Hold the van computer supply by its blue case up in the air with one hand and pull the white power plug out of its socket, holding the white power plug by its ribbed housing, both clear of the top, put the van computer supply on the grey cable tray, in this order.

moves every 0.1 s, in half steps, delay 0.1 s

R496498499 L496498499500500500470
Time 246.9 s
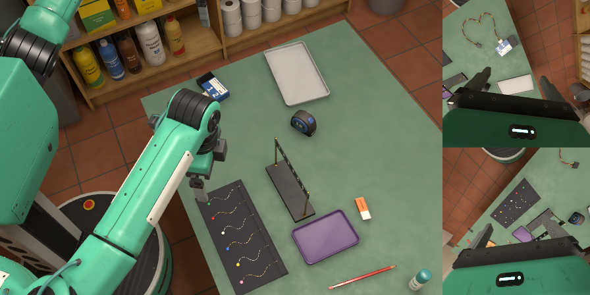C558 R469704362500600500520500598110e419662283 L469705487500600500521500598110e392673535

L497506495500504500500
R499498498 L497516489500508500500
L497538479500516500500e509510498
L498564468500526500500e513516497
L498580462500532500500
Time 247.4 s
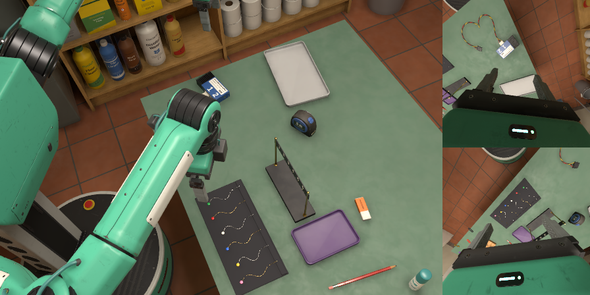C558 R469704362500600500520500598110e419662283 L469712484500600500530500595080e393674535

L497586458501536498500
L495588455501538498500e523514492
L497590456500538500500e527518491
L499592458500536500500
L498594462498536499500
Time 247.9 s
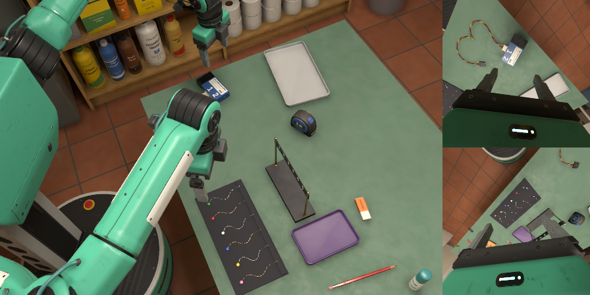C558 R469704362500600500520500598110e419662283 L469737472500600501561500579080e398678533

L496594470498534499500
R496498499 L496594476500532500500
L498576485501526498500
L500548494499516498500
L496524499
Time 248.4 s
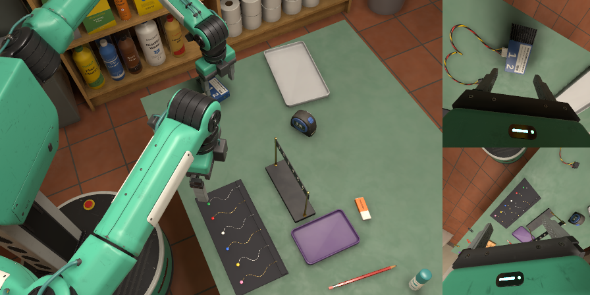C558 R469704362500600500520500598110e419662283 L469761466500600500581500559080e406681530

L496506499500502500500
hold
hold
hold
hold
hold
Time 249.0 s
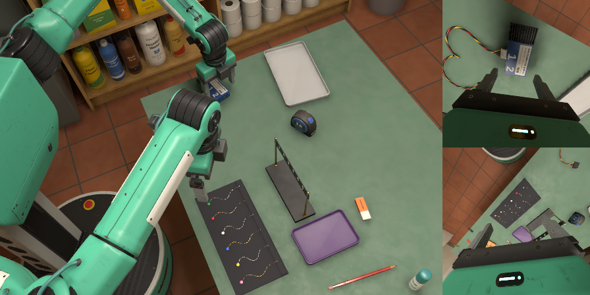C558 R469704362500600500520500598110e419662283 L469763466500600500582500557080e406682530

L496494499
hold
hold
L497500497
L497510497
L496522499
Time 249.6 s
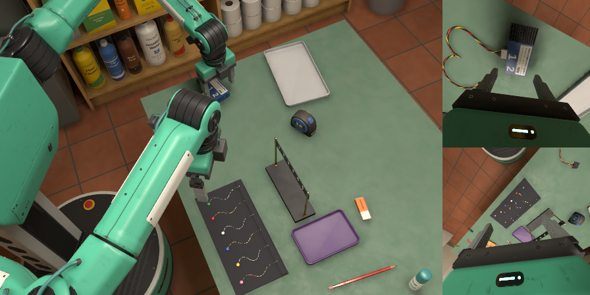C558 R469704362500600500520500598110e419662283 L468763465500600500582500557080e406682530

L496532499
L496536499
L496530499
L496520499
L499508498
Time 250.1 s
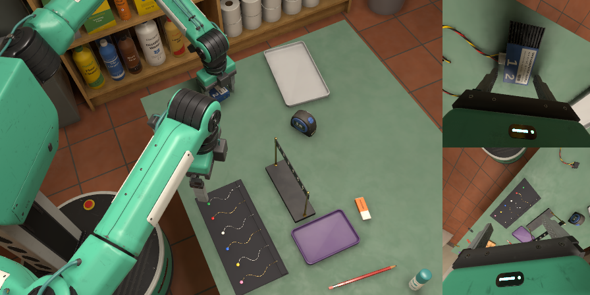C558 R469704362500600500520500598110e419662283 L468772465499600500582500557080e408684529

hold
hold
L498498499501500498460
L498498499501500498460
L496498499500500500460
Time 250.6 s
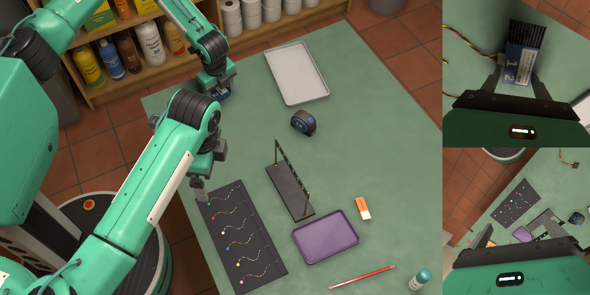C558 R469704362500600500520500598110e419662283 L468773465500600500582500557058e408684529

L496496499500500500490
L498496499500500500490
L498496499500500500490
hold
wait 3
R497502505503506497460 L499486498
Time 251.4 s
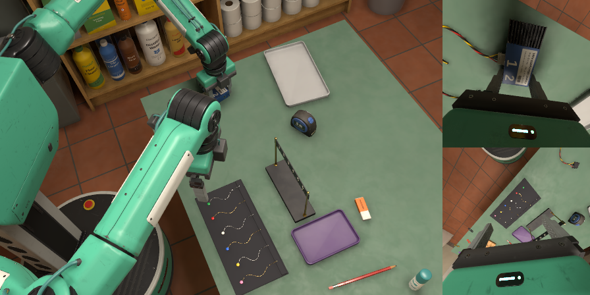C558 R469704362500600500520500598110e419662283 L468773466500600500582500557054e408684529

R494504513506512491460 L499470498
R493508525512522487460 L497446497
R492514537517534482464 L497424497
R490516545521540477500 L500410492503496505500
R491516547523540475500 L503408480504488509500
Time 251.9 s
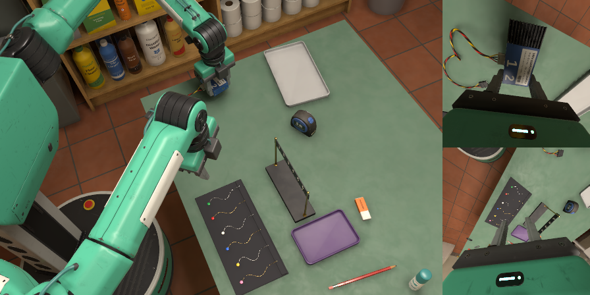C558 R468707369513599509539486591039e419663281 L468760465500600500582500557054e405683530

R494516546523542475500 L508416463506478516500e549460465
R494518546523542477500 L510430447510468523500e573450445
R492516545523542475500 L511450435514460526500
R492516545523542475500 L513470429513458528500
R490514545523542475500 L513482429513458528500
